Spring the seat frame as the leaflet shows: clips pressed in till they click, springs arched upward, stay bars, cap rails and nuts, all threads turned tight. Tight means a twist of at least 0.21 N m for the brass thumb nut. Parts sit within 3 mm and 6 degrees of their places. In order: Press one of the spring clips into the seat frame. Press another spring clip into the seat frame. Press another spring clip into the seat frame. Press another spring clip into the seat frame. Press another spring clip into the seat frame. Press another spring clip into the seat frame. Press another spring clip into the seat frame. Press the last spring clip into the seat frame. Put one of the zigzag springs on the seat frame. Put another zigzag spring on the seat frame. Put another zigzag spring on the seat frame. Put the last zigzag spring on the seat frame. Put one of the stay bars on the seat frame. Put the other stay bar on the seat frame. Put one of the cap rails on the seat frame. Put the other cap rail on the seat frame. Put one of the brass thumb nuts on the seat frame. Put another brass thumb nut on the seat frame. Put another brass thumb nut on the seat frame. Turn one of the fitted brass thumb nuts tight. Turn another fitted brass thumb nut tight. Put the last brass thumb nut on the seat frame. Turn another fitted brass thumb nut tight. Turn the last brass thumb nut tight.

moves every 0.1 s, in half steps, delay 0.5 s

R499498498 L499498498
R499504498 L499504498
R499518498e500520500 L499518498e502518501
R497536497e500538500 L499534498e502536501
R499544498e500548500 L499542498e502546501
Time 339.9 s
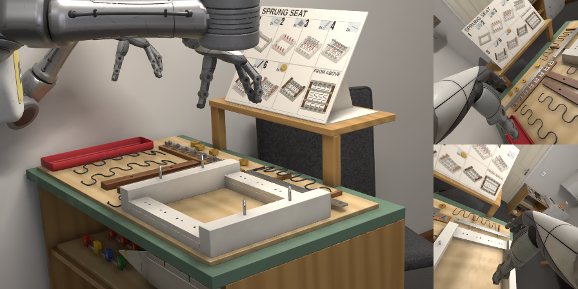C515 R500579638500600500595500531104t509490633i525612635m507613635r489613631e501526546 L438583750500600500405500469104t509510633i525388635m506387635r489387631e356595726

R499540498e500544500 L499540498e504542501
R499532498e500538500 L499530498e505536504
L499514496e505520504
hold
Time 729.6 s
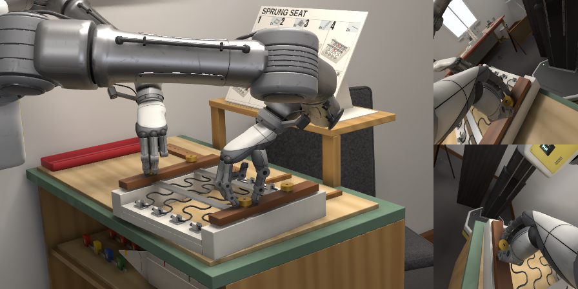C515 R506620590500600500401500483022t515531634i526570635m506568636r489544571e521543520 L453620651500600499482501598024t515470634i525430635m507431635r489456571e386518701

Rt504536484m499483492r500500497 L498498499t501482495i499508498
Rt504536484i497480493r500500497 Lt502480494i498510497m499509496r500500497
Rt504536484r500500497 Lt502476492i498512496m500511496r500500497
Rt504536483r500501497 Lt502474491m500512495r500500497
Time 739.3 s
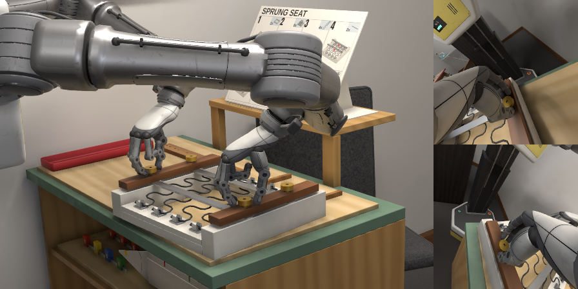C515 R506620590500600500401500511031t515527634i526574635m507574635r489544571e520543512 L453619651500600501551499586030t515473634i526426635m507426635r489456571e400524696

hold
Rt500502500i500498500m500498500 Lt500498500i500502500m500502500
Rt501505500i500495500m500495500 Lt501495500i500505500m500505500
Rt501505500i500495500 L496498499500498500500t501495500
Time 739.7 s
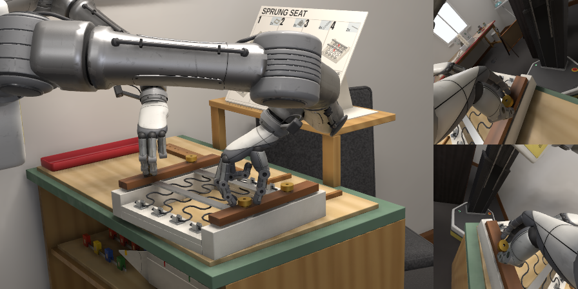C515 R506619590500600500401500511031t515527634i526574635m507574635r489544571e521543512 L453620651500600501485499599030t515473634i526426635m507426635r489456571e387518701

Rt501505500i500495500m500495500 Lt501495500i500505500m500505500
Rt500500499i500494500m500495500 L498498499500500500500t500501500i500505500m500505500
Ri500499500m500495500 Li500505500m500500499
Rt501510498i499496499m499497499 Lt501485496i499506498m500506497r500500499
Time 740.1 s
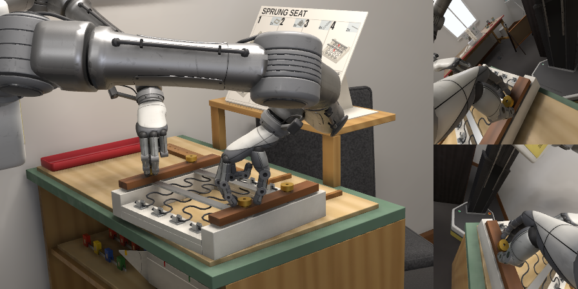C515 R506620590500600500401500511027t515529634i526572636m507572635r489544571e521543512 L454620651500600500483500599027t515471634i526428635m507428635r489456571e386517701

Rt503526493i498489496m499491496r500500497 Lt504469489i498512495m499512494r500500497
Rt504536486i497483493m499486492 Lt504465486i497516493m499516493
Rt503529490i498486495m499488494r500500497 Lt503473490i498514495m499513495r500500497
Rt503531487i497484494m499486493r500500497 Lt503470488i497515494m500514494r500500497
Rt504534485i497482493m499485492r500500497 Lt503467486i497517493m500516493r500500497
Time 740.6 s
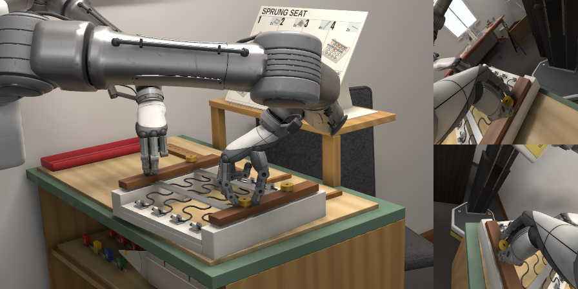C515 R506619590500600500401500511022t515530634i526568636m507567636r489544571e520543512 L453619651500600500483500598021t515470634i526433636m507431635r489456571e386517701

Rt504538483i497480493m500483492r500500497 Lt504463484i496519493m500518492r500500497
Rt504538483i497480492r500501497 Lt504463484r500499497
Rt504537483r500501497 Lt503466486i497517494m499516493r500499497
Rt504537483r500501497 Lt502474490i498513495m499512494r500499497
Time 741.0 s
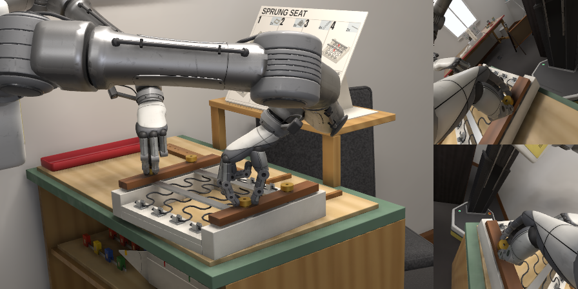C515 R506620590500600500401500510018t516533634i526568635m506567635r489544568e520543512 L453620651500600500483500598018t516467634i526433635m506433635r489456567e386517701

Rt504537483r500501497 Lt502474490r500499497
Rt504537483 L497498495t502474490
Rt504537483r500501498 Lt502474490m500512495r500499498
Rt504537483r500501499 Lt502472489i497513495m500513495r500499499
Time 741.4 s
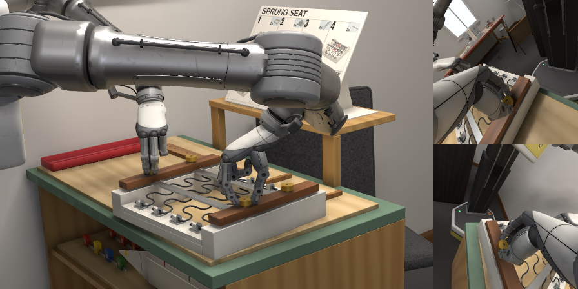C515 R506620590500600500401500510018t516533634i527567635m508567635r489544564e521543512 L453620651500600500483500598018t516467634i526433635m507433635r489455564e386517701

Rt504537483 Lt503468487i496515495m499515494
Rt504537483 Lt503464485i496516494m499517493
Rt504537483 Lt504463483i496517493m499517492
R497498497500510500500t504537483 L499498496500508500500t503463483i497518493
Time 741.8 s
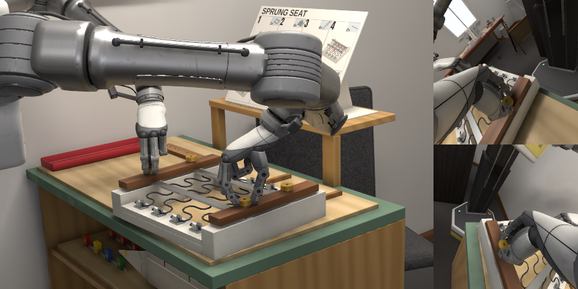C515 R506620590500600500401500510018t516533634i527567635m508567635r489546560e521543512 L453620651500600500483500598018t516467634i527434635m507433634r489454560e386517701

R497498497500524500500t504537483 L499498496500522500500t503463483
R497496497500534500500t504538483 L499498496500550500500t503463483
R499496498500540500500t505538483 L497498495500584500500t503464484e559536481
R499498498502532501500t505538483i496482493 L497498495500606500500t503463483
R499496498502516501500t505538483m498482491 L499498496502614501500t503463483e590524459
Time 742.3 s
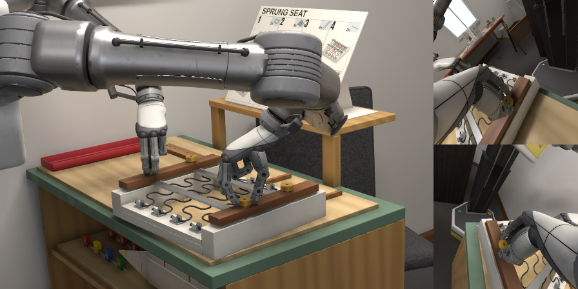C515 R506620590500600500401500511018t516533634i527567635m508567635r489546560e520543511 L453620651500600500483500599018t516467634i525433635m506433635r489454560e387518701

Rt505537483 L497498495502616501500t503463483
Rt505537483 L497498495502616501500t502463483e582512452
R498496501t505537483m497480490 L497498497501592502500t502463483
R498496501500502500500t505537483 L497498497501548502500t502463483
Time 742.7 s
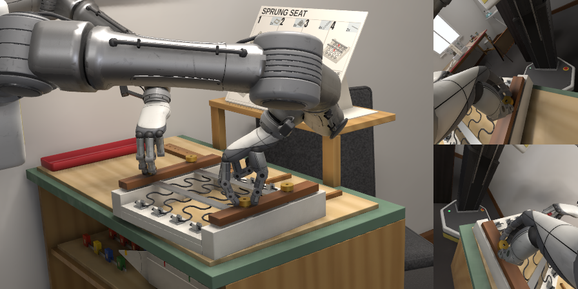C515 R506620590501600499406501534018t516533634i527566635m508568635r489546560e520543505 L453620651501600500527500596017t516467634i526434635m505433635r489454560e396524698

Rt505537483 L494498498t502463484
Rt505536484m500482492 Lt502464484
Rt504536484 Lt502464484
R498496501500504500500t504536484 L494498498500506500500t502464484
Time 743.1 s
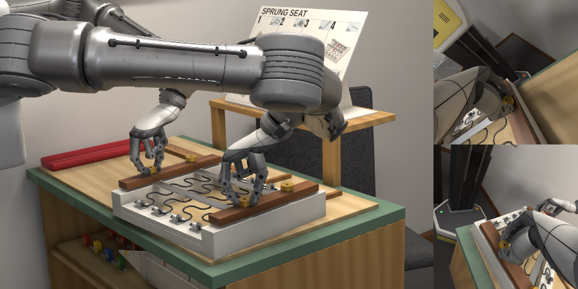C515 R506620590500600500407500537017t516533634i527566635m508569635r489546560e520543504 L454620651501600500588499547017t516467634i526433635m505434634r489454560e411526690

R498496501500512500500t504536484 L494498498500514500500t501464484
R496496501501526498500t504536484 L494498498500522500500t501464484m501515493e513496489
R496496501501544498500t504536484i495482493 L494498498500526500500t501464484
R498496501502542501500t504536484 L494498498500522500500t501464484
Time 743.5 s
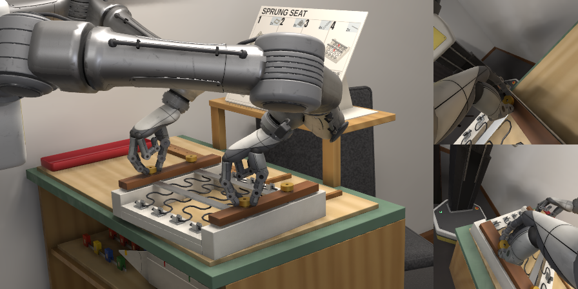C515 R506620590500600500407500537016t516534634i527566635m506566634r489546560e520543504 L454620651500600500593500537017t516467634i526433635m505435634r489454560e412526689

R498496501502524501500t504536483 Lt501463484
Rt504536484m499482491 Lt501463483
Rt504536484 Lt501463483
Rt504536484 L494498500t501463483
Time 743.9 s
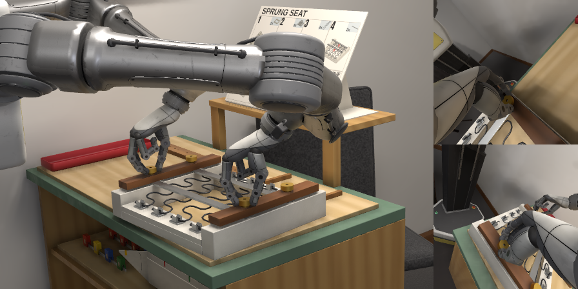C515 R506620590500600500413501549016t516534634i528566635m506567635r489546560e519542500 L454620651500600500596500528017t516467634i526433635m505435634r489454560e414525688

Rt502519494i497491497m500490496 Lt500480494i498510497m500508497
Rt500499500i500499500m501500500 Lt500500501i500501500m500501500
Ri500501500 Lt500501500i500499500m500499500
Rm500501500
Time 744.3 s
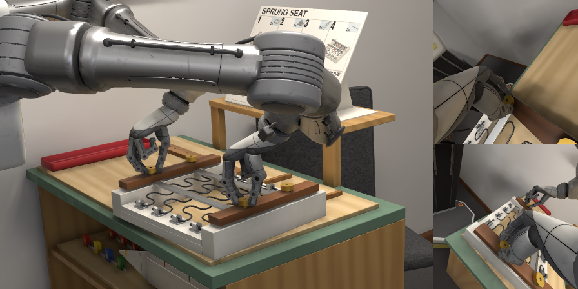C515 R506620589500600500421500561016t516534634i527565635m506567635r489546560e519542497 L454620651500600500597500522017t516467634i526433635m506435634r489454560e414525688

R499498502t500501500i499501500 Lt500499499i500499500m500498500
Rt500500499m500502500 Li500498500
Rt500497499i500504499m500505500 Lt500502499i500495500m500495500r500500501
Rt499494499i499508499m500507500r500498505 Lt499505499i500493500m501491500r500502505
Rt499495500i499508499m500505500r500497507 Li500495500m501492500r500503507
Ri498504501r500497507 Lt500502500m501496500r500503507
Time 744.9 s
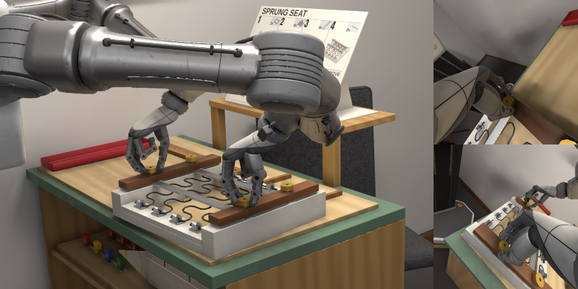C515 R506619590500600500421500562021t515531634i528568635m507569635r489546560e519542497 L453620651500600500598500521022t515471635i526432635m505433635r489454560e414525688

Rt500500501r500499506 Lr500501506
Rr500500504 Lr500500504
Ri500499500r500501503
Lt500499500r500500502
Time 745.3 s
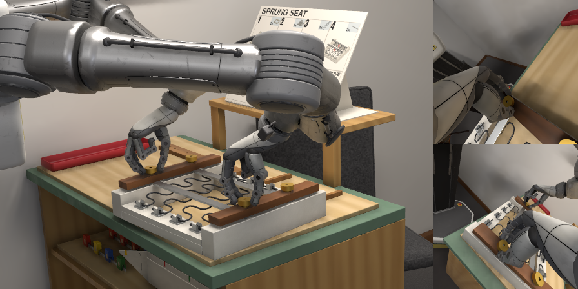C515 R506619590500600500421500562031t515527633i527574635m506574635r489545562e519542497 L453620651500600500598500521032t515474634i526426635m506426635r489455563e414525687

Rr500500501
hold
hold
L498498501
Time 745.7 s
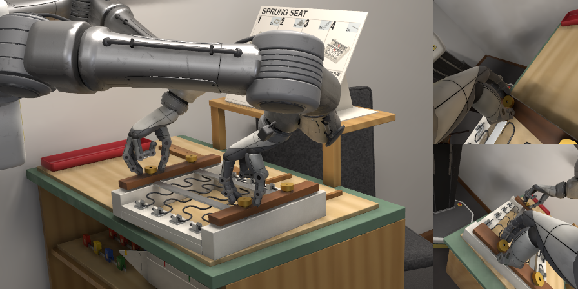C515 R506619590500600500421500562034t514526634i525576636m506576635r489543570e519542497 L453620651500600500598500521034t514475634i526425635m507424635r489457570e414525687

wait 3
R498484499t500499500i500501500m500501500 L496486501t500501500i500499500
R498468499 L496470501t500503500i500497500m500498500
R496454499t499495500i500505500m500505500 L496454501t499506500i500494500m500494500
R497444497500498500500t500499500i500501500m500501500 L493448502t500502500i500498500m500498500
R502436486500494500500t499496500i500504500m500503500 L490444507500494500500t499504500i500496500m500496500e484464506
R506432471498486499500t499495500i500505500m500505500 L482444514500486500500t499506500i500494500m500495500e474462511
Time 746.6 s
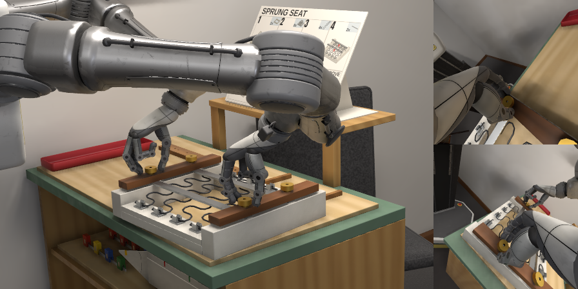C515 R506619590500600500421500562034t514526634i526575636m506576635r489543571e519541497 L453619651500600500598500521034t515474634i526425635m507424635r489457572e414525688

R511436455498480499500t499491500i500509500m500509500 L474452520500476500500t498509500i500491500m500491500e462466518
R514442444500474500500t498490500i500510500m500511500 L468460526500468500500t498511500i500489500m500489500
R515446438500472500500t498489500i500511500m500511500 L465464530498466501500t498511500i500489500m500489500
R517448438498472501500t498490500i500510500m500510500 L464464531498466501500m500492500
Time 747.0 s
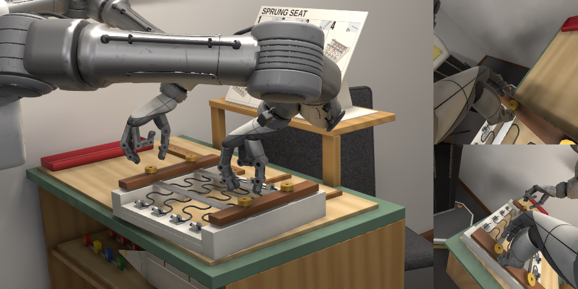C515 R507609589500600501421500561039t514523634i526578636m507579635r489543571e519535495 L453610651501600500598499521042t514478634i526421635m507420635r489457572e411518689

R515454448498476501500m500506500e494476486 L464466531500466500500
R511464460498480499500e495480488 L462466531500466500500
R505480476498488499500e499490498 L462466531500466500500t500501500
Re502500507 L465468530499466502500
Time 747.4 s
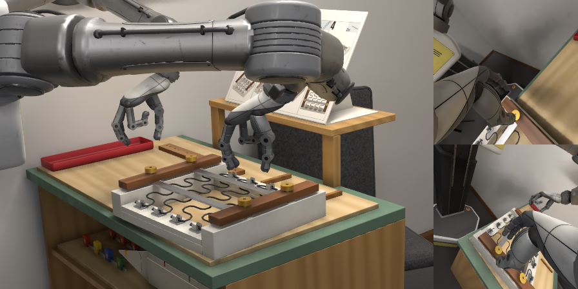C515 R509597579501600501412500548059t512514634i526588636m507589635r489543571e517528488 L448600656501600501592499539062t512488634i526410635m507410635r489457572e400511694

L470474525499472502500
L479480517500480500500
L490490507
R499498498 L495496503
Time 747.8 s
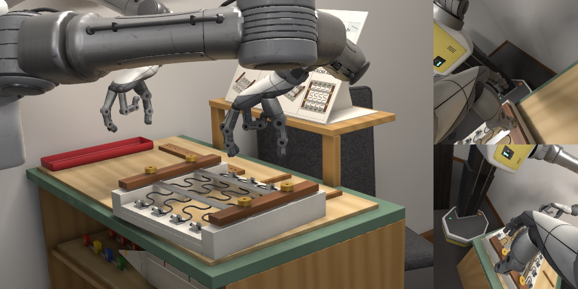C515 R513588569501600501406500533075t511505634i526597636m507596635r489543571e515524484 L440593662501600500579499561074t511494634i526404635m507404635r489457572e386506699

hold
hold
hold
hold
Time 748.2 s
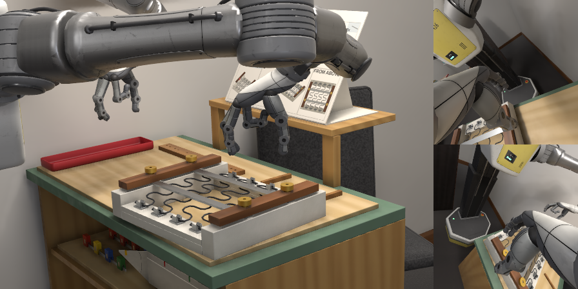C515 R513588569500600500405500533075t511505634i526597636m507596635r489543571e515524484 L435588667501600500567499574075t511495634i526404635m507404635r489457572e378504700

hold
hold
hold
hold
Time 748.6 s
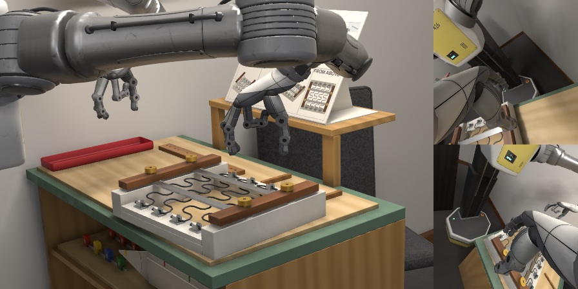C515 R513588569500600500405500533075t511505634i526597636m507596635r489543571e515524484 L435588667500600500567500574075t511495634i526404635m507404635r489457572e378504700

hold
hold
hold
hold
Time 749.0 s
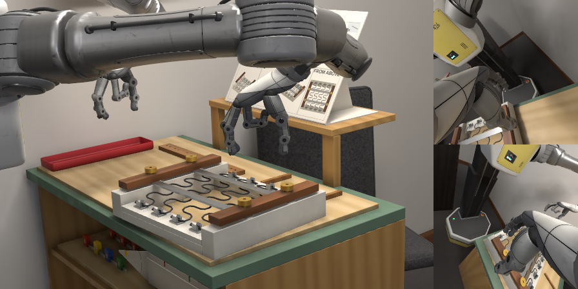C515 R513588569500600500405500533075t511505634i526597636m507596635r489543571e515524484 L435588667500600500567500574075t511495634i526404635m507404635r489457572e378504700

hold
hold
hold
hold
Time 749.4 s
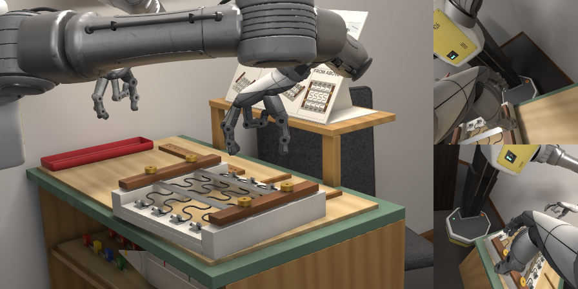C515 R513588569500600500405500533075t511505634i526597636m507596635r489543571e515524484 L435588667500600500567500574075t511495634i526404635m507404635r489457572e378504700

done
